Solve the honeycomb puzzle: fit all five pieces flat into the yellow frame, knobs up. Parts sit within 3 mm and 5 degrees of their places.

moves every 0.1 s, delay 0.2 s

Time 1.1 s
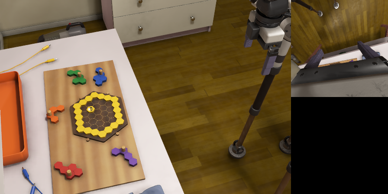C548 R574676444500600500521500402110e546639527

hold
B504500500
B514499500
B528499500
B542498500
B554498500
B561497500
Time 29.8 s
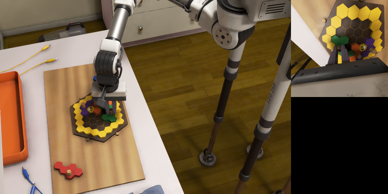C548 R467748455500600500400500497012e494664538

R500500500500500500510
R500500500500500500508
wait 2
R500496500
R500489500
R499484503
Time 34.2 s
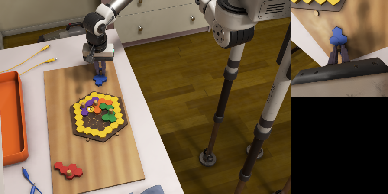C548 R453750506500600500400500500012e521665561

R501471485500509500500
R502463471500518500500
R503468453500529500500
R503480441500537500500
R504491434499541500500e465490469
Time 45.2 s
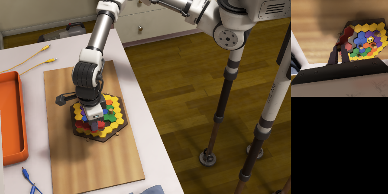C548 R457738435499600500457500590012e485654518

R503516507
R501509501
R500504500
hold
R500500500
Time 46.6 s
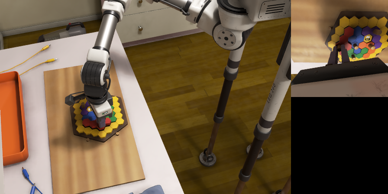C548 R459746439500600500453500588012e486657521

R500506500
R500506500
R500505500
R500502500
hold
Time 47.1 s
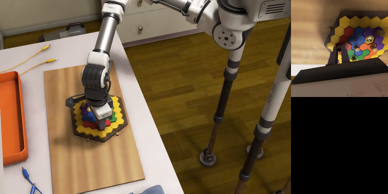C548 R459748439500600500453500588012e485658521

hold
R500501500500500500510
R500501500500500500508
hold
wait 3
R500498500
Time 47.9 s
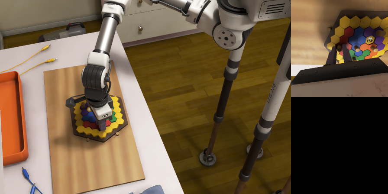C548 R459748439500600500453500588020e485659521

R500494500
R500487500
R501478500
R503470500500500500540
R506464501500500500540
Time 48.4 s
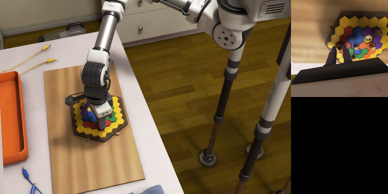C548 R460742439500600500453500588020e486656522

R511462502500500500540e510482507
R516463504501500500540e509491512
R518467504501500500540e507499513
R517473504500500500540
R513480503500500499540
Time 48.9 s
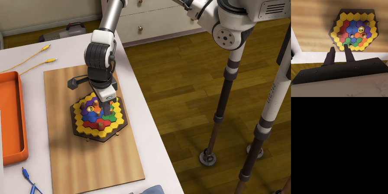C548 R465725441499600500453500588044e491650526

R508487501500500499540
R504493500500500499540
R501497500500500500534
hold
R500500500
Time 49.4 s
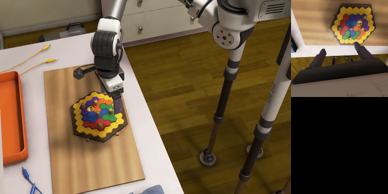C548 R469718441500600500453500588105e493647528

hold
hold
hold
hold
hold
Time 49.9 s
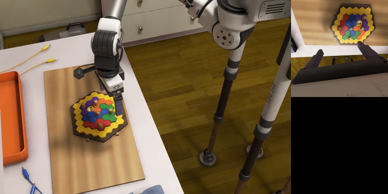C548 R469718441500600500453500588110e493647528

hold
hold
hold
hold
hold
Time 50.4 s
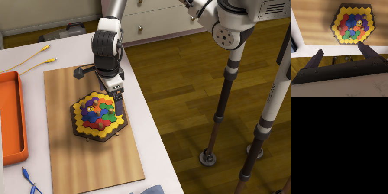C548 R469718441500600500453500588110e493647528

done
